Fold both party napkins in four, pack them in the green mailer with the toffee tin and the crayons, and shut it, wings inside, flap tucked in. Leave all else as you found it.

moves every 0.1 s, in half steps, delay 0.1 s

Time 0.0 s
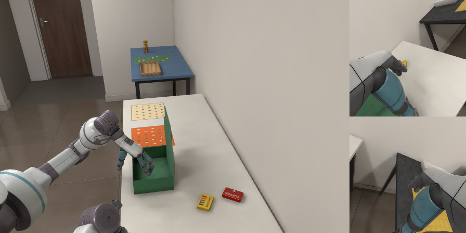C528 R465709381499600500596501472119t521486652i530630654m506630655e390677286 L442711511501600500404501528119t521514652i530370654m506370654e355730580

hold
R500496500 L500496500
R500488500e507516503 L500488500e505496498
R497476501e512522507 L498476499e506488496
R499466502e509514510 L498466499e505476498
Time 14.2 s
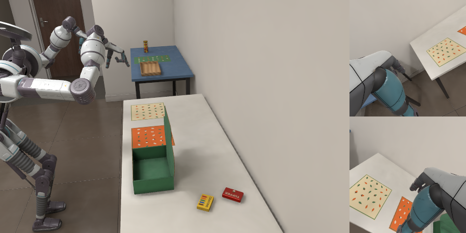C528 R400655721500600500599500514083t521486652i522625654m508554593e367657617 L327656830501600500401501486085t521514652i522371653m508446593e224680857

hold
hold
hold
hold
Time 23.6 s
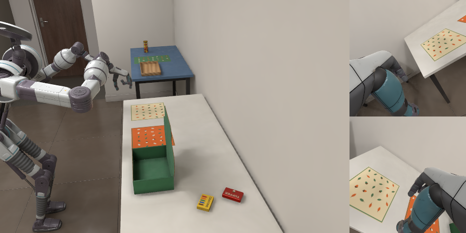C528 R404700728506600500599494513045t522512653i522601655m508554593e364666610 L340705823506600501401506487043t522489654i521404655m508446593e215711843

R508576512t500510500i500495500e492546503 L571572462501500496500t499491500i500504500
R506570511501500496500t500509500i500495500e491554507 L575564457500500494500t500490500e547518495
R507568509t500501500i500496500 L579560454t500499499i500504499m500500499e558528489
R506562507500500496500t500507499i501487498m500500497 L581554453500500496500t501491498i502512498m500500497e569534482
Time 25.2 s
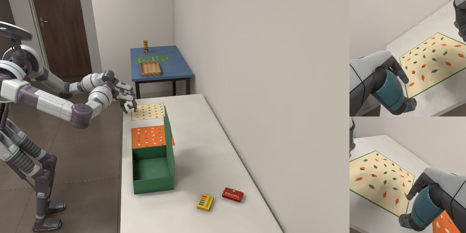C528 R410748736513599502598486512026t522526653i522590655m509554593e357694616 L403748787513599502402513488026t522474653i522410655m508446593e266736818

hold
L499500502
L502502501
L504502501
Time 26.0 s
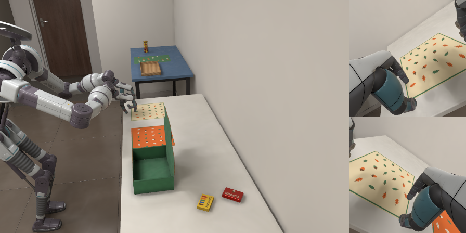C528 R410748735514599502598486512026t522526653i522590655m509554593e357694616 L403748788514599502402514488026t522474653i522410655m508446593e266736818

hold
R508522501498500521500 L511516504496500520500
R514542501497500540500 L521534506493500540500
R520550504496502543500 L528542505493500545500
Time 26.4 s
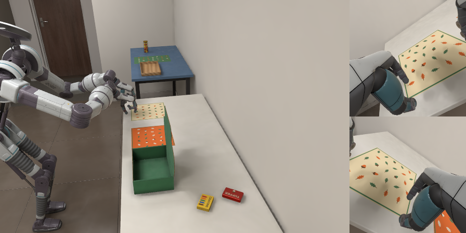C528 R410751736504600501599495512026t522526653i522590655m509554593e357694617 L404750788505600500401505488026t522474653i522410655m508446593e269735818

R516550502494500536500e506500533 L522542504496500537500
R506538502497500523500e504500523 L510532502500502522500
R500526500 L502524501
R496516500 L496514499499500502500
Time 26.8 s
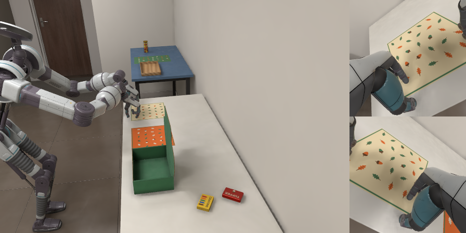C528 R412760736482598498598518511026t522526653i522590655m509554593e358695623 L407758789483599498402483489026t522474653i522411654m508446593e283731815

R496516500
hold
hold
R469514496 L471514497501500503500
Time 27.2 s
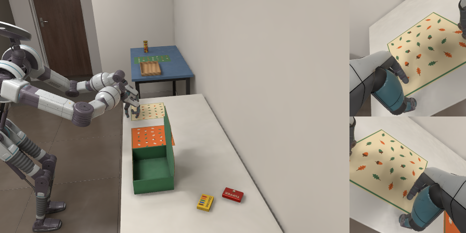C528 R412760736484599499598516511026t522526653i522590655m509554593e358695623 L407758789484599497402483488026t522474653i522411654m508446593e283731814

R440514493 L442512494i500498501
R428514493500500496500 L429514493501500496500
R434518493499500487500e487518473 L436516494501500487500
R455524495500500472500i500498500e486518475 L454524497503500471500i500502500
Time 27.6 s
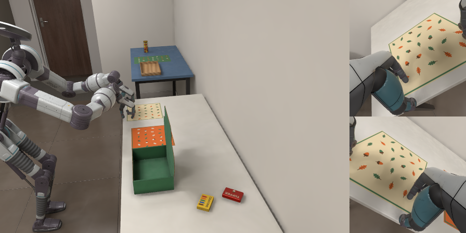C528 R401760735488599500599512511027t522526653i522592655m509554593e356698619 L397758788488599498401488488028t522474653i522407655m508446593e274733817

R472528495502500458500e484526476 L470530499506498457500
R480532496505500450500i501497499e480536481 L479532498507498451500i500503500
R480534496505500450500e477540489 L479534498507500449500i500504500
R475534497505500450500i501495499e474542494 L477534499507500449500
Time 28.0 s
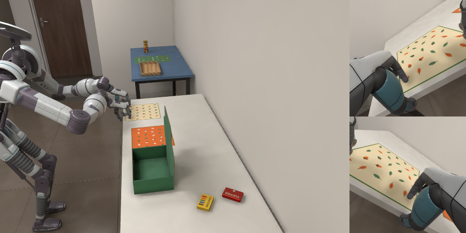C528 R397763734521598503597479511027t522526653i522593655m509554593e353702614 L392761787521598502403521488028t522474653i522406655m508446593e252740819

R469534496505500450500i500494500e472546500 L470534499507498451500i500506499
R465534497505500450500i501492500e473548504 L466532499507498451500i500508499
R463532496505500448500i501490500e472548510 L462530498507498449500
R463530496505500448500e472546517 L462530498507498449500i501509499
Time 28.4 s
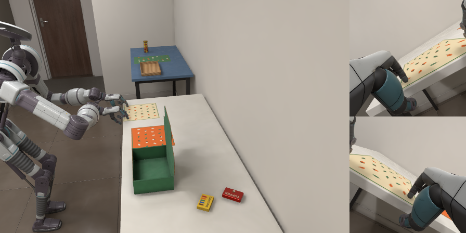C528 R393767734555583507583444509029t522526653i521596655m509554593e348711614 L388765787555583506418556490028t522475653i521406655m508446593e227749808

R465528497504500452500i501487499e475542520 L464530499507498451500i501510499
R477522499503500471500i501486498 L477524499506500470500i501511498
Ri501486498 L489516500
R499510502500500500500i502484498 Li502514498
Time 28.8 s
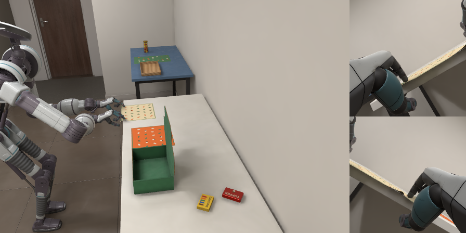C528 R388769733576565509564424507029t522526653i521596655m509554593e344719617 L383768786576565509436576492029t522475653i521404655m508446593e211759782

Ri502484498 Li502513499
R497508501i502483498 Li502514499
R497500501499498502500i502482498 L499500502
R497492501i501492499 L499492502i500506499
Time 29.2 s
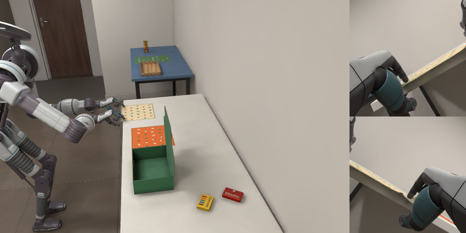C528 R388769733577564509563423507028t522526653i521593655m509554593e343719618 L383768786576564509437577493028t522475653i522406655m508446593e211759781

R499492502i501497499 L500492500i500504499
R502496501t500504500i500497500m500500499 L502494501500500500500t500496500i500504500m500500499
R504494500t500507499i500495499m500500496 L504494501t500492499i501507499m500501496
R504492500t500507499i500494499 L504494500t499500500i500499500m500499500
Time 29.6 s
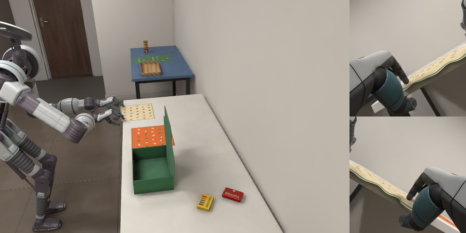C528 R388768733576564509564423508023t522527653i522588654m509554593e344719617 L383766786576564509436577492023t522473653i522413654m508446593e211759782

R504494501t500499500i500501500m500500501 L503496499t500499500i500501500m500500501
R504496501t500500501i500500501 L502496501t500498501i500501501
R502496501t500501501i500499501 L504496501
R502496501t500504501i501496501 L504494500t500495500i500504500
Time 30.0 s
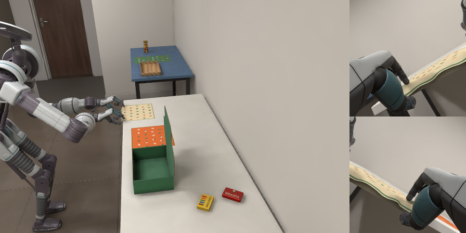C528 R389766733576564509564423508019t522530653i523586654m509554592e344718616 L384765786576564509436577492019t521470653i523415655m509446593e212759783

R504496500t499505500i500496500 L504496500t500495500i501505500
R504496500t499506500i500495500 L503496499t500495500i501505500
R504496500t500505500i500495500e506492502 L504496501t500496500i501505500
R502496501t500505500i500494500 L504496501t500495500i500505500
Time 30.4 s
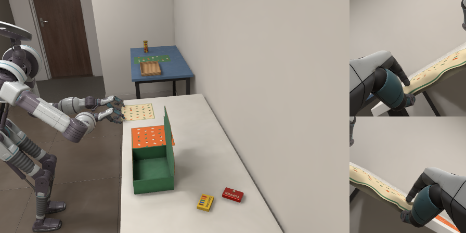C528 R390765733576564509564423508011t521536653i523581655m509554593e344717616 L385764786576564509436577493010t522464653i524420655m509446593e213759784

R499492502t500504500i500495500 L500492500i500505500
R494490500t500505500i501495500 L494490498t499496500i500505500
Rt500505500i501495500 L494490500t500496500i501505500
Rt500505500i501495500 Lt500496500i501505500
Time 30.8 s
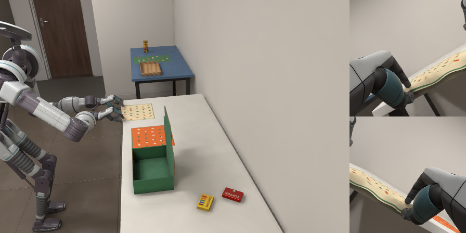C528 R389763733576564509564423508002t521542653i524574655m509554593e345716616 L385762786576564509436577493003t521459653i524426655m509446593e213758784

Rt500505500i500495500 L500502500t500495500i501505500
Rt500505500i500495500 Lt500495500i501505500
Rt500505500i501495500 Lt499495500i500505500
Rt500505500i501494500 Lt500495500i500505500
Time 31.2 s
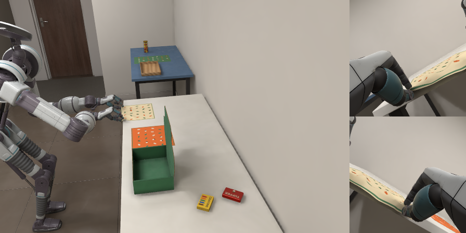C528 R389763733576564509564423508000t522548653i524569655m509554593e345716616 L385762786576564509436577492000t522454653i525432655m509446593e212758785

Rt500505500i501494499 Lt500495500i500505499
Rt500506500i501494499 Lt500494500i501506499
R500500500t500507498i500494498 Lt500496499
Rt501511496i502490497m500500497 Lt501491497i502509497m500500499
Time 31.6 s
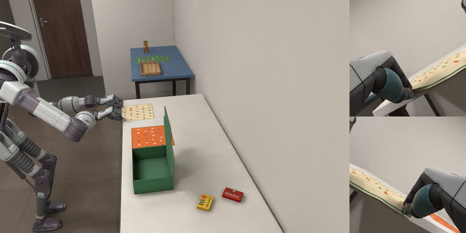C528 R389763733576564509564423508000t521550655i525566655m509554593e345716616 L385762786576564509436577493000t521453655i525434656m509446593e212758785

Rt501515495i502485495m500499496 Lt501488495i502514495m500500496
Lt502485495i503517494
Rm500500496 Lm500500496
Rt502515495m500500496 Lm500500496
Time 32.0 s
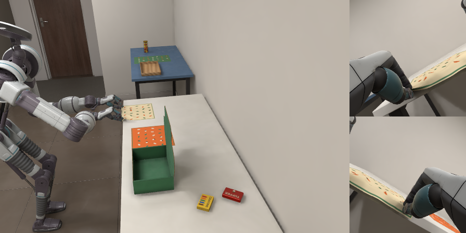C528 R389763733576564509564423508000t521550654i525565655m509554589e345716616 L385762786576564509436577492000t521453654i525435655m509446589e212758785

Rm500500496 Lt501484495m500500496
Rm500500496 Lm500500496
Rt502515495m500500496 Lm500500496
R502496501499500502500m500500496 L502496501499500502500m500500496
